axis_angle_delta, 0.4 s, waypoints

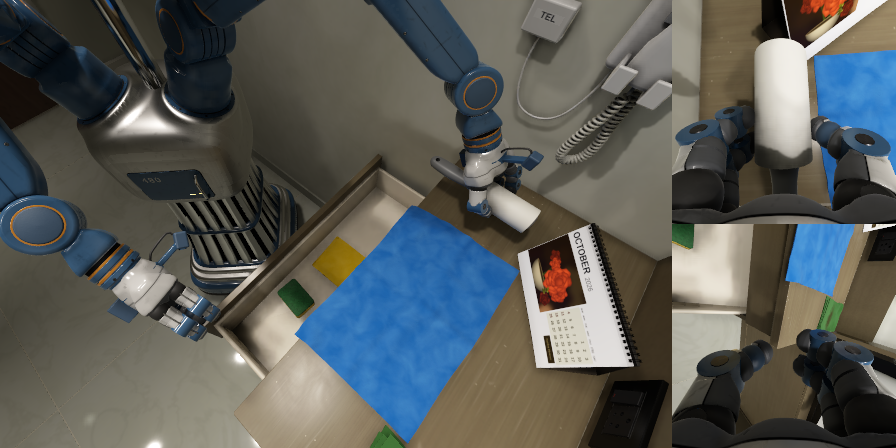R 572 208 950, 40 61 -68, 37 57 73, 20, tips 0 -22 116, 15 21 117, -15 20 117. L 373 733 924, 40 40 -83, 71 -71 0, 45, tips 0 34 115, 15 -34 117, -15 -34 117. Camera 682 422 1420, -48 1 -88, 6 100 -2

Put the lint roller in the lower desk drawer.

right position: 0.0 0.0 0.0; thumb: 0.0 0.0 0.0; index: 0.0 0.1 0.0; middle: 0.0 0.0 0.0
left position: -10.3 -8.9 0.3; rotation: -0.01 0.01 1.00 26.7; gripper: 3.1; thumb: 0.0 -0.9 -0.3; index: 0.0 0.9 -0.2; middle: 0.0 0.6 -0.2
